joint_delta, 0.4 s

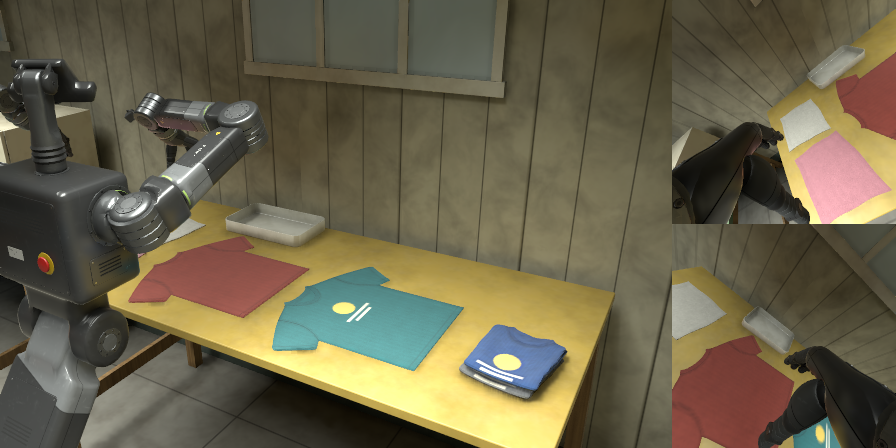R joints 114 9 -90 100 -104 90 -89, 435 64 354, -1 0 -100, 100 0 -1, 96, tips 15 -12 123, 21 106 124, 4 106 125, -13 107 122, -28 104 102. L joints 57 112 -40 114 103 -65 10, 330 491 364, 0 0 -100, -100 0 0, 96, tips 15 12 123, 21 -106 124, 4 -106 125, -13 -107 122, -28 -104 102. Torso joints 338. Base. Camera -774 -1163 905, 78 48 -39, 52 -86 -2

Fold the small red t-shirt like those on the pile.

R504499503508502505508500 L509512492505507504495500 B556499499
